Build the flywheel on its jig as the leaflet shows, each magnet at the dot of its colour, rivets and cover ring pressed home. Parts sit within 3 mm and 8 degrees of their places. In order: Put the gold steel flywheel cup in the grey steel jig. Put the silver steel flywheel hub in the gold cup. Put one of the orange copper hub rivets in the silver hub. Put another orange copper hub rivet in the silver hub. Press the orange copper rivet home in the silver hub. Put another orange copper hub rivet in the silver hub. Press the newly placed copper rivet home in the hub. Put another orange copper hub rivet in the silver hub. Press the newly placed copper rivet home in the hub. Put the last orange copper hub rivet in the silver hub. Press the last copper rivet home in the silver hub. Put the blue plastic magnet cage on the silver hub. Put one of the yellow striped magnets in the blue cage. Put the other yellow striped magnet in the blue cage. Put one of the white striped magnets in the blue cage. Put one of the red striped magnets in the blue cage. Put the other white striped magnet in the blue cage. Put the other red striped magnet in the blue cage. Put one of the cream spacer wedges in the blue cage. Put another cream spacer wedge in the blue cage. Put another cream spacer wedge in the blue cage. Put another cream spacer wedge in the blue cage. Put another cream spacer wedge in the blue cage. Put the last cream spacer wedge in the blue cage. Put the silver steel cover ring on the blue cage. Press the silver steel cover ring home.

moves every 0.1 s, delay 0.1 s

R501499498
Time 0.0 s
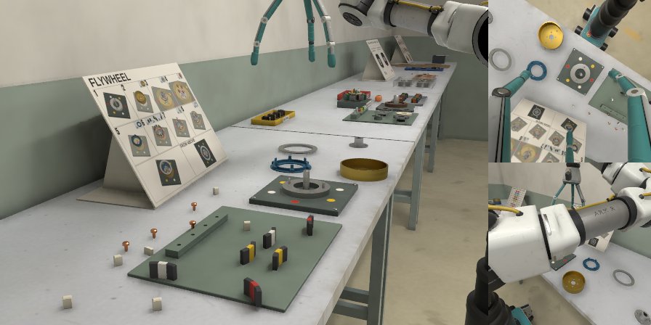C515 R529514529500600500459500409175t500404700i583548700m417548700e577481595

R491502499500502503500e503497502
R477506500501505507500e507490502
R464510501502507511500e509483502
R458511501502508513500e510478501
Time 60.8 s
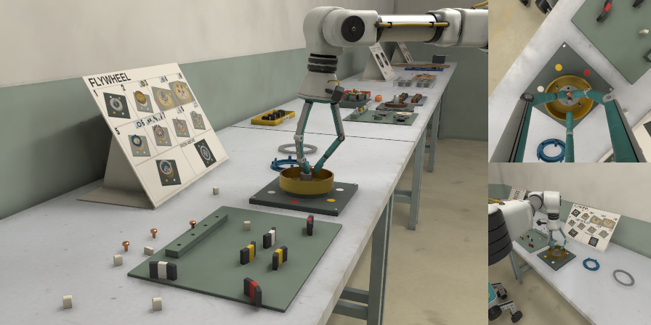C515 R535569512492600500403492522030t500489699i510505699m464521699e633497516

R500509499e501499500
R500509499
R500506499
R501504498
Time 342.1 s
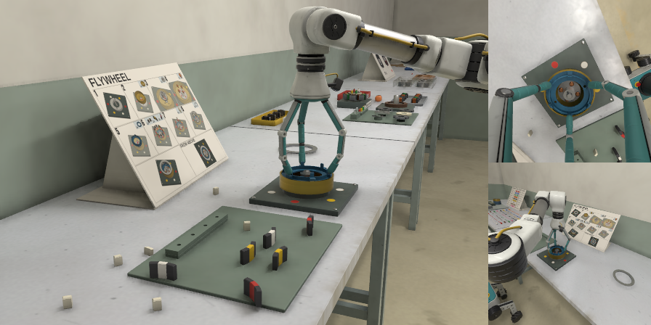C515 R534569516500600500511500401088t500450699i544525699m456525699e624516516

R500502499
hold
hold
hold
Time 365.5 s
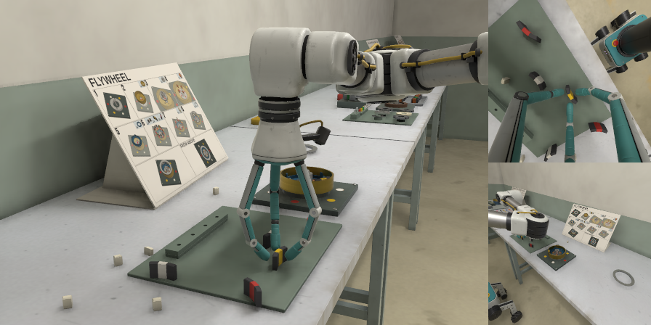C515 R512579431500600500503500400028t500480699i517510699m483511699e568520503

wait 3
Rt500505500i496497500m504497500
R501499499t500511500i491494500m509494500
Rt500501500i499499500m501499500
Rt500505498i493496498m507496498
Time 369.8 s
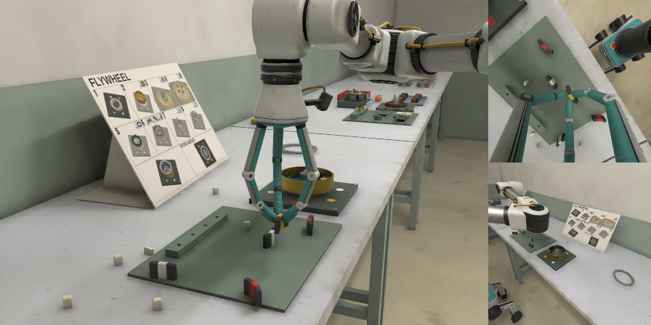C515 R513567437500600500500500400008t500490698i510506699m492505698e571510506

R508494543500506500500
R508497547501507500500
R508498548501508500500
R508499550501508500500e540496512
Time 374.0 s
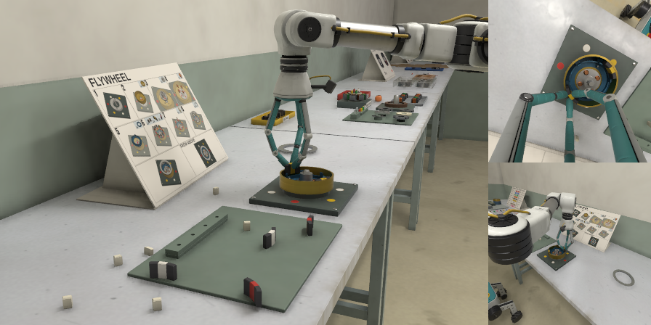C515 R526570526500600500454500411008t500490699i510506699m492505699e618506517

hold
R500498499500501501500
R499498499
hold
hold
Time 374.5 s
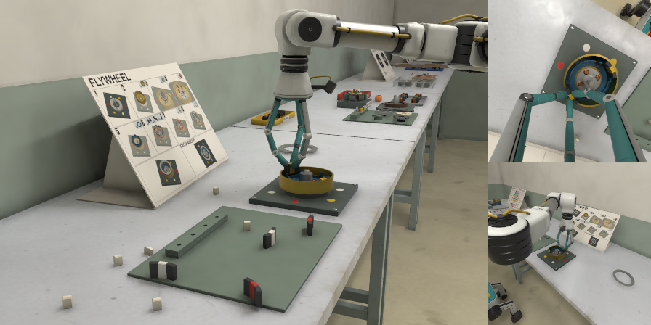C515 R526570527499600500453499412008t500490699i510506699m492505699e618506517

hold
hold
Rt500501500i497498499m501500500
Rt500500499i500500501m499500500
Rt500499500i501500500m499501500
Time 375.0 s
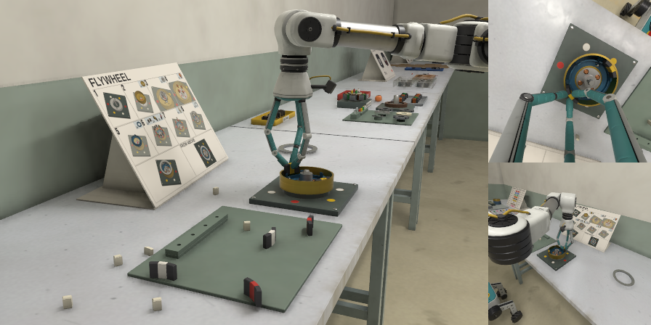C515 R526570527499600500453499412008t500490699i510506699m492505699e618506517

Rt500498500i501501500m498501500
Rt500497500i502501499m498502500
Rt500497500m498502500
Rt500493501i506503500m493504500
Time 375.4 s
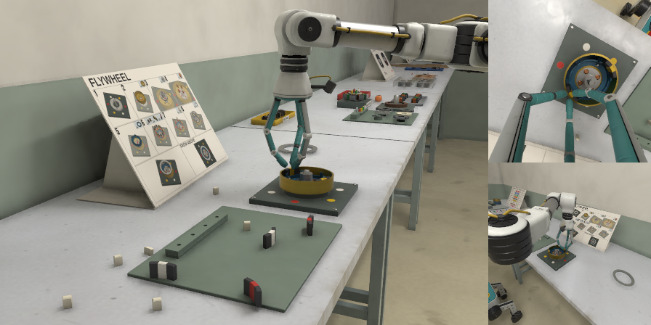C515 R526570527499600500453499412013t500487699i512507700m490506699e618506517

Ri505503500m493504500
hold
Rt500498500
hold
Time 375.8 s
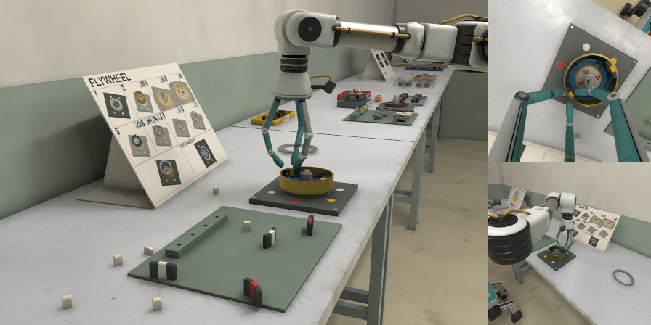C515 R526570527499600500453499412028t500480700i517510699m482510699e618506517

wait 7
R500494499
R500489497500501500500
R498486488500502500500
R497487477500504500500
R495490466500505499500
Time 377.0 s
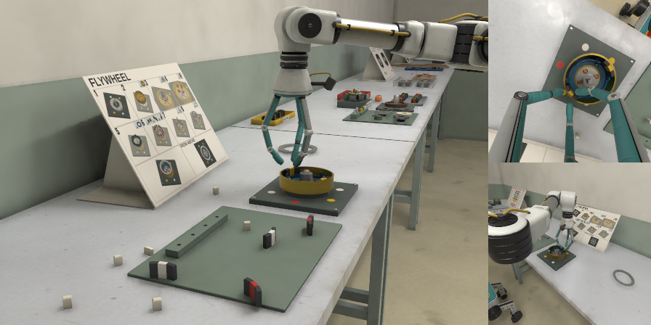C515 R526568526499600500452499412028t500480699i517510699m482510699e618505517

R494494460500507499500
R492497455500508500500e490499500
R492499452500508500500
R491499449499508500500
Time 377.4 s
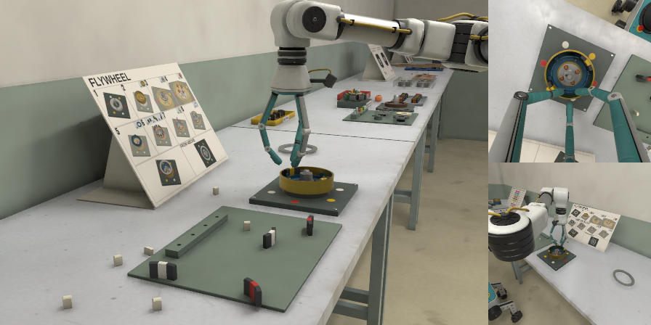C515 R524566514499600500446500416028t500480699i517510699m482510699e615505517

R491499447499509500500
R491498446499509500500
R491498445500510500500
R491497444500510500500e475501498
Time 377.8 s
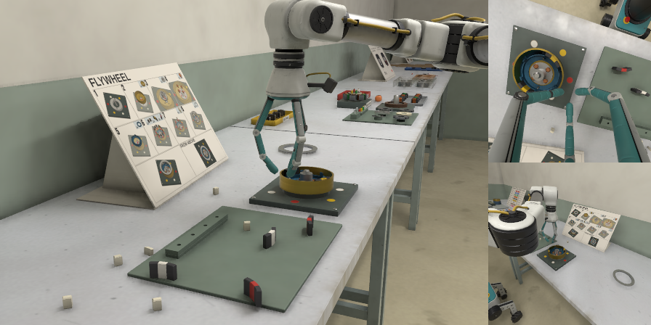C515 R520566497499600500438499422028t500480699i517510699m482510699e610506517

R490498444500510499500
R490498445499509499500
R490498446499509500500
R491498448499509500500
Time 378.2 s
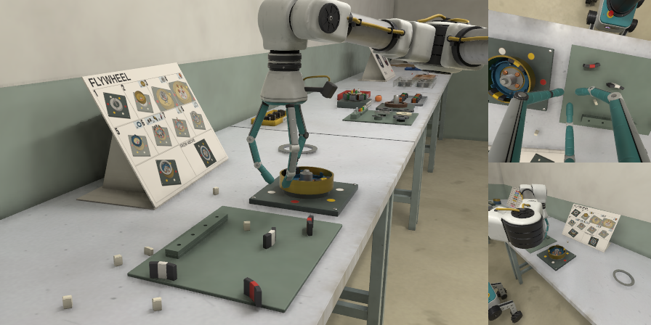C515 R517566478500600500429500429028t500480699i517510699m482510699e600506516

R492499450499509500500
R492502452500508500500e470502492
R493507455500507500500
R493518459500507500500
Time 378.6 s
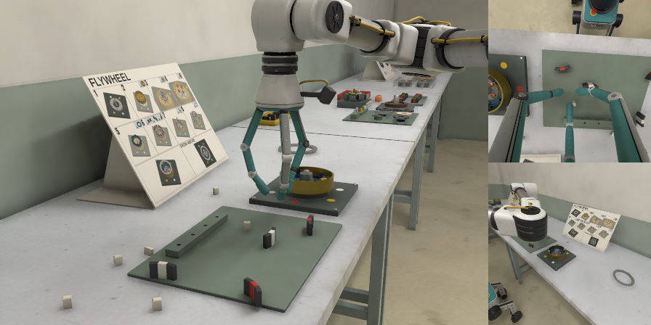C515 R514566461500600500422500437028t500480699i517510699m482510699e588507513

R494528464499506500500
R496525476
hold
hold
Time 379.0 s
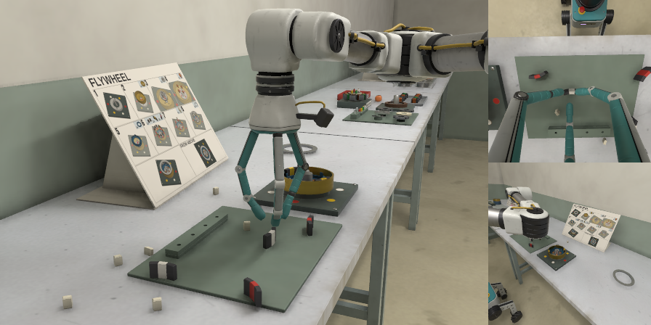C515 R512573449500600499418500443028t500480699i517510699m482510699e580511510

hold
R501499499
hold
hold
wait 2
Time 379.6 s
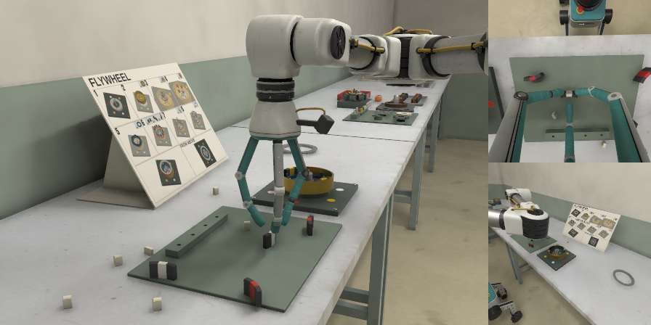C515 R512574448500600499418499443028t500480699i517510699m482510699e580512510

R501502499501500500500
R501505499
R501507499
R501507499
R501507499
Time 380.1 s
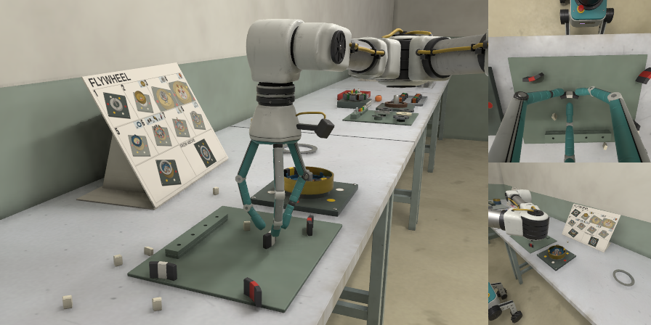C515 R512576449500600500418500443028t500480699i517510699m482510699e580513510

R500507499
R500505499
hold
hold
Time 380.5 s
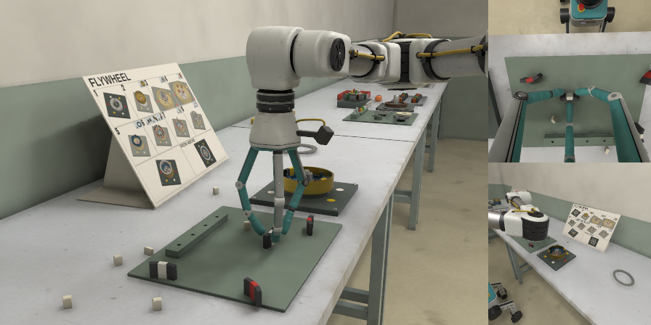C515 R512579449500600500418500443028t500480699i517510699m482510699e580514510

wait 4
Rt500506500i495497500m505497500
Rt500511500i490495500m509495500
Rt500503499i496498499m504498499
Rt500505498i492496497m507496497
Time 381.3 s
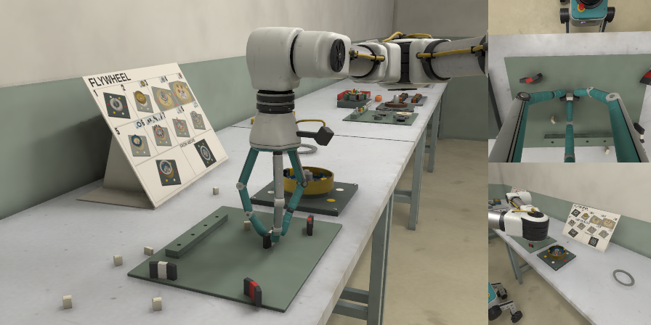C515 R512579449500600500418500443017t500486700i513507700m487508699e580514510

Rt500503500i497498500m503498500
Rt500502500i497498500m502499500
Rt500503499i495497498m506497498
hold
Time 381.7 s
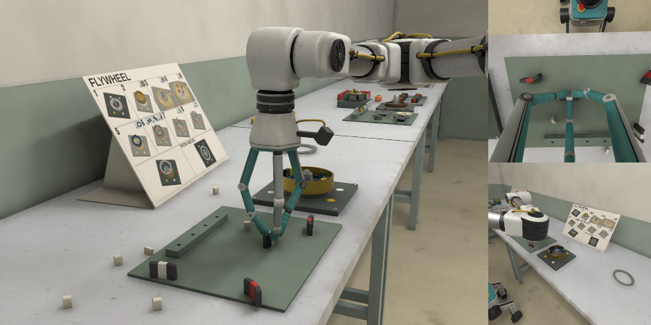C515 R512579449500600500418500443010t500489699i509505699m490506699e580514510

Rt500505499i494497498m507496498
Ri494498498
Ri494499499
Rt500503499i495500499
hold
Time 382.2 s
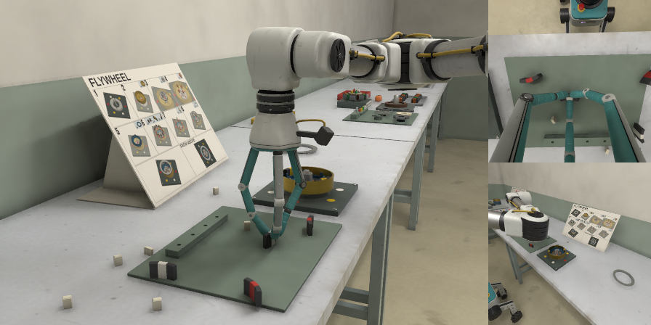C515 R512579449500600500418500443007t500490699i507503698m490506699e580514510

hold
hold
Ri494501498m507495497
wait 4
R500497499
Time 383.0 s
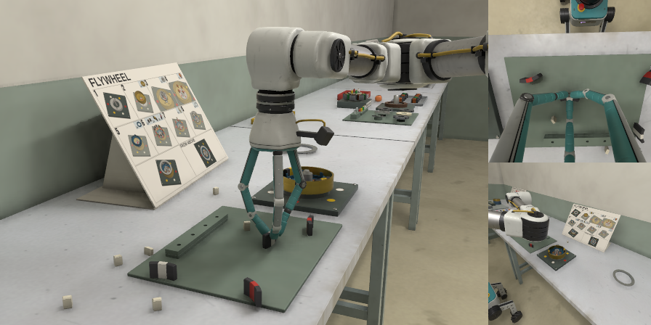C515 R512579449500600500418500443007t500490698i507504698m490506699e580514510

R500496499i495501499
R500495499
R501494499
R501490499t500501500i497501500m505496498
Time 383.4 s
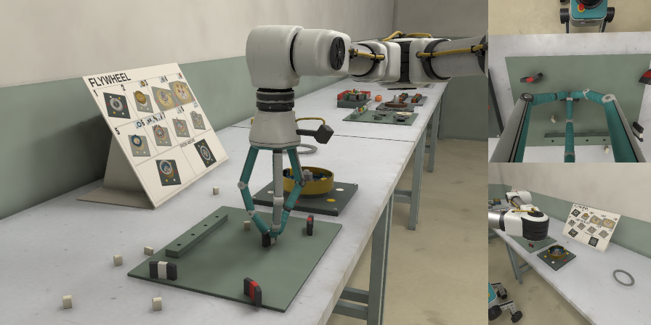C515 R512578449500600500418500443007t500490698i507504698m490506699e580514510

R501487499
R501484499m506496498
R501482500i497501499m507496497
R505477507500498500500
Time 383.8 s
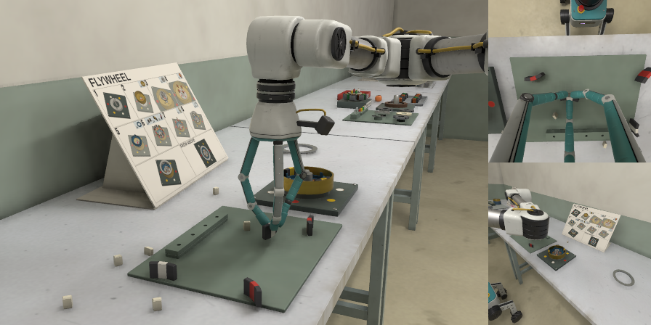C515 R512574449500600500418500443008t500490699i507504699m489506699e580512510

R510473517501495500500
R515474527501493499500
R518479533500492499500
R520487536500491499500e540490512
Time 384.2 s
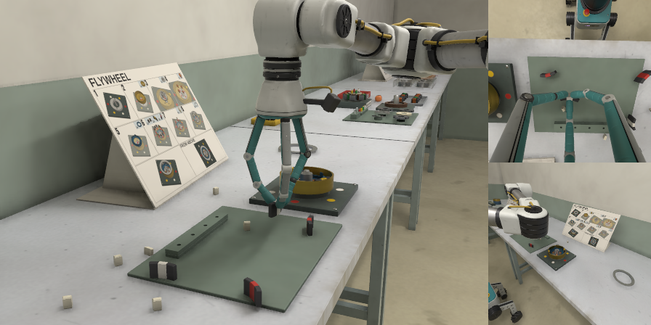C515 R514567454500600500420500439008t500490699i507504699m490506699e584508512

R522493539500490500500
R523497541500489500500
R524499543500489500500
R524499545500489500500
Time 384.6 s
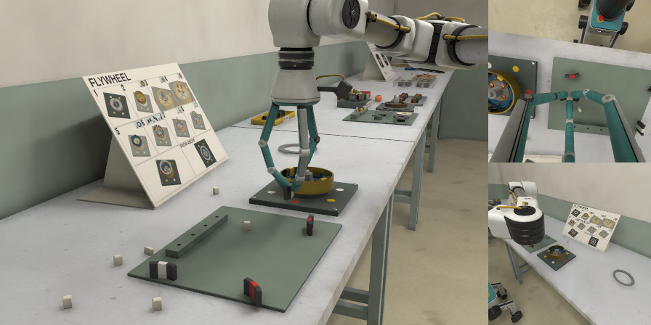C515 R522564469500600500429500430008t500490699i507504699m490506699e598506516

R525499545501489500500
R526499546501489500500
R525499546501488500500
R524499546501488500500
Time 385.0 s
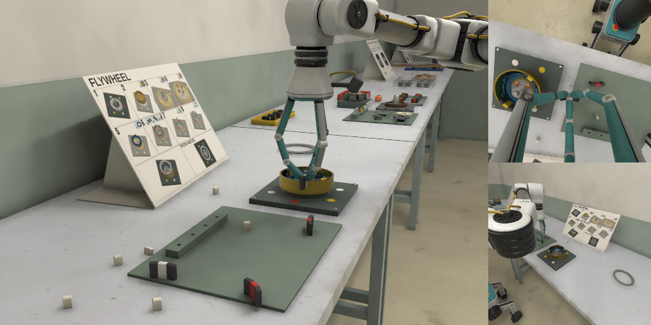C515 R531564485500600500439500421008t500490699i507504699m490506699e614505517

R523499545501488500500
R523500543501489499500
R522501542501490500500
R521501539500491500500
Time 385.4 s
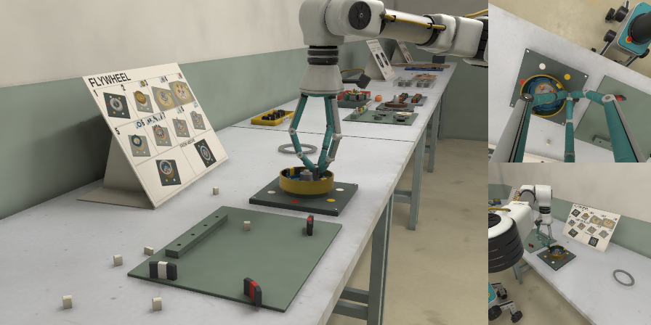C515 R538565500500600500450500413008t500490699i507504699m490506699e627504517

R520502537500491500500
R519503533500492500500
R517504528501492500500
R511503519
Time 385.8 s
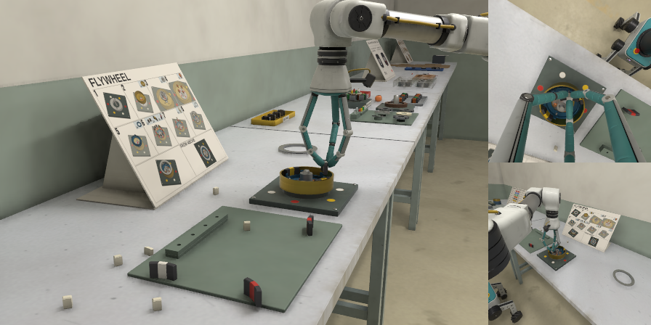C515 R545566513500600499459500409008t500490699i507504699m490506699e636503515

hold
hold
hold
R501498498
hold
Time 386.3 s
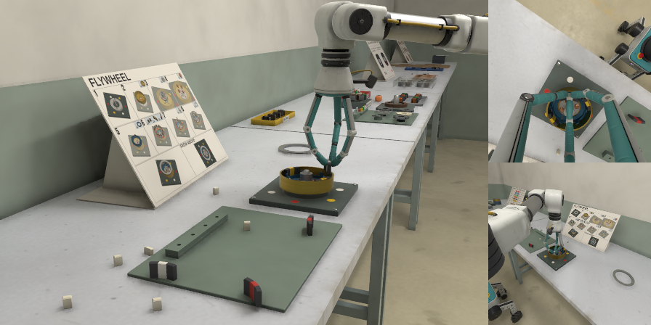C515 R547567517500600500463500407008t500490699i507504699m490506699e639502515

hold
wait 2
R501500499500497500500
R501501499500495500500
R501503499500495500500
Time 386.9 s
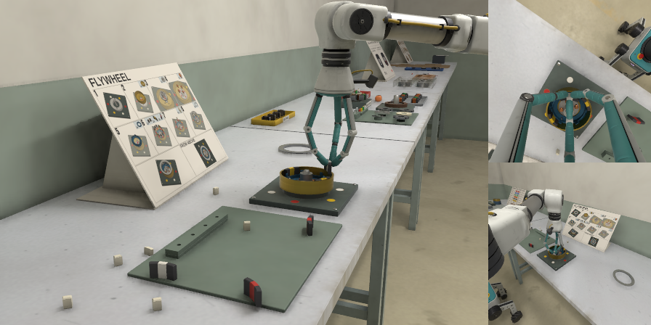C515 R547567517500600500463500407008t500490699i507504699m490506699e639502515

R501504498
R501504498
R501504498
R501504499
